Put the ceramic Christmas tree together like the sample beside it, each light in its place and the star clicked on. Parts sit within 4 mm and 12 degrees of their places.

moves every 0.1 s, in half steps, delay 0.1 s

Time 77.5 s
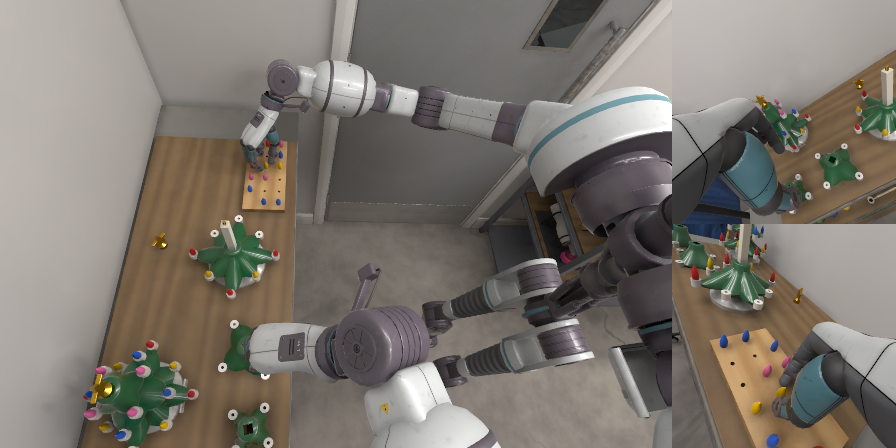C562 R468735418514598484422501437007t521538653i524578655m508554593e589697447 L491663270500600500600501504035t522480653i522404654m508445593e566605165

Rt500501500i500499500
Rt500504500i500496500
hold
Rt500504500i500496500
Rt500504500i500496500
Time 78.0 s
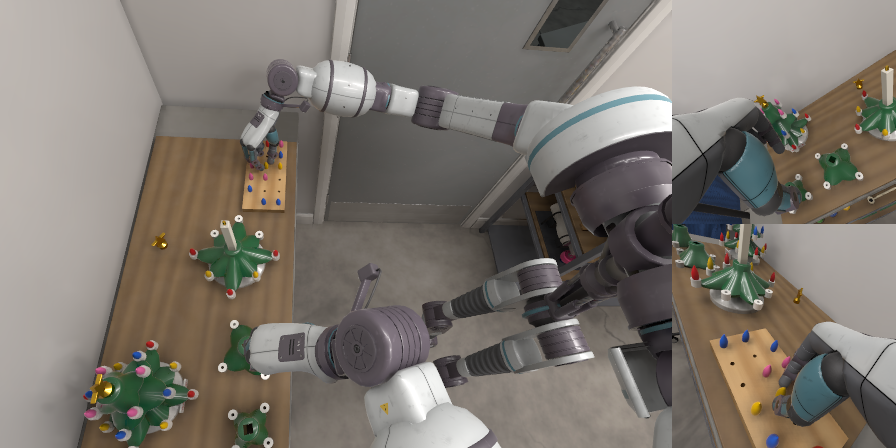C562 R468735418514598484422501437003t521541653i524575655m508554593e589697447 L491663270500600500600500504035t522480653i522404654m508445593e566605165

Rt500504500i500495500
Rt501502499i501497499m500500499
Rt501506497i501493497m500500497
R500500500t501510496i502490496m500499496
R500486500m500500496
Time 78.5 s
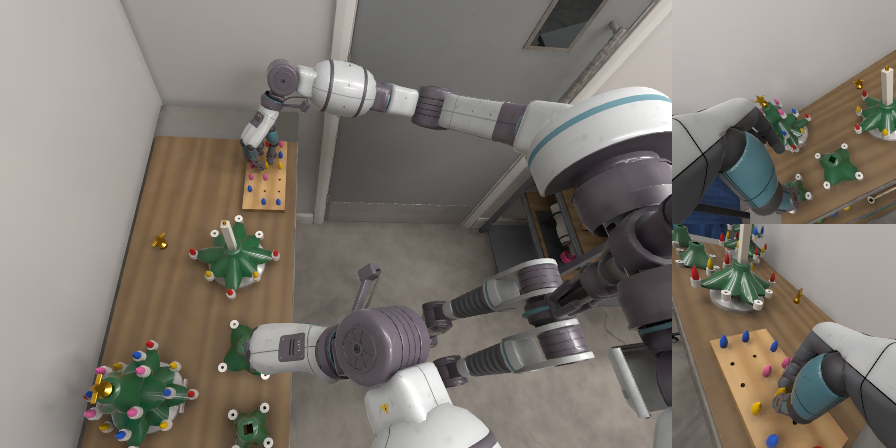C562 R468735418514598484422501437000t521543653i524572655m508554592e589697447 L491663270500600500600500504035t522480653i522404654m508445593e566605165

R500472500m500500496
R498458498m500500496
R497452490m500500496
R483450461m500500496
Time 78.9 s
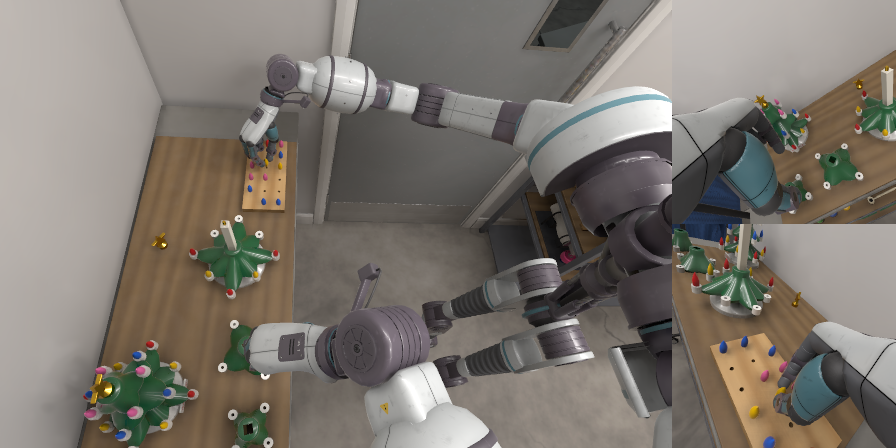C562 R468730418514598484422501437000t521544652i525572654m508554586e589695448 L491663270500600500600501504035t522480653i522404654m508445593e566605165

R469454432500498500500
R458464411m500500496
R454472405
R454480405
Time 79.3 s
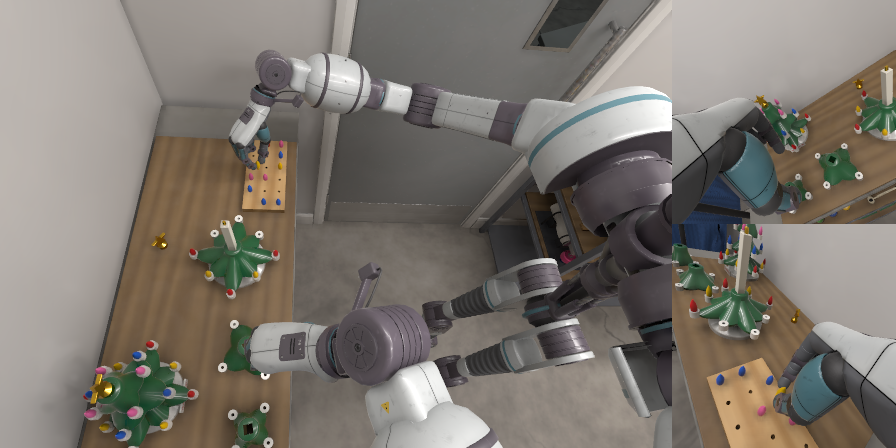C562 R462720405514598484423501436000t521544652i525572654m508554582e581694445 L491663270500600499600500504035t522480653i522404654m508445593e566605165

R456482405m500501498
R456486403
R456488403
R454492403
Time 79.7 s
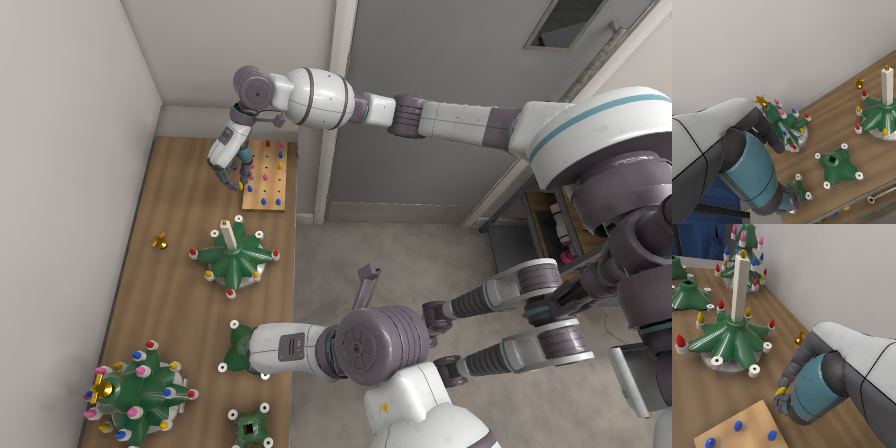C562 R453716384514598484423501436000t521544652i525572654m508555579e568695434 L491663270500600499600500504035t522480653i522404654m508445593e566605165

R454494405
R458502411
R463512421
R476524446
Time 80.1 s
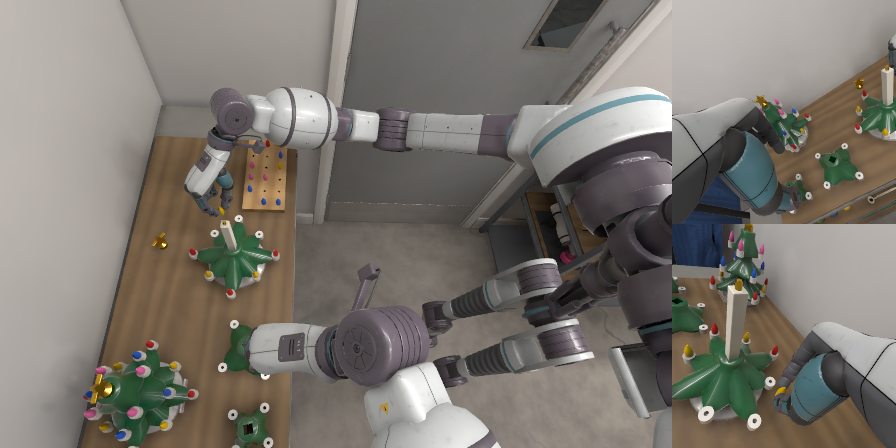C562 R443715364514598484423501436000t521544652i525572654m508555579e556696422 L491663270500600500600500504035t522480653i522404654m508445593e566605165

R488530471
R497522490
hold
R500500500
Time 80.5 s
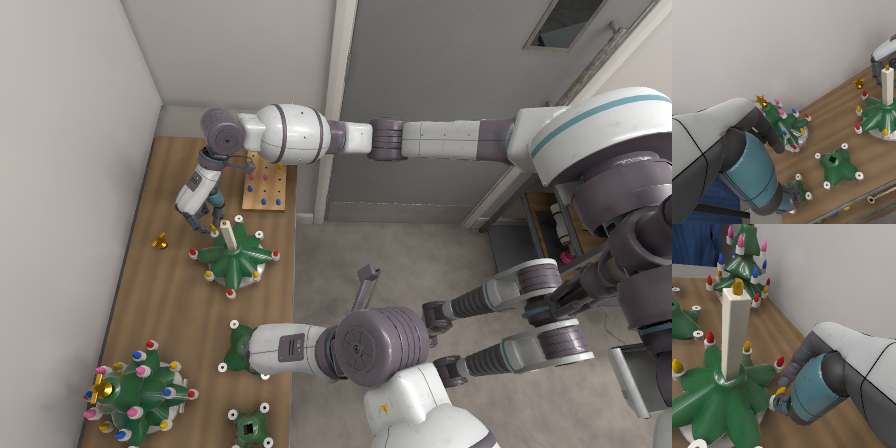C562 R440720356514598485423501436000t521544652i525572654m508555579e553698416 L491663270500600500600500504035t522480653i522404654m508445593e566605165

hold
R500502500t502509498m500501500
R498504502
R496508502
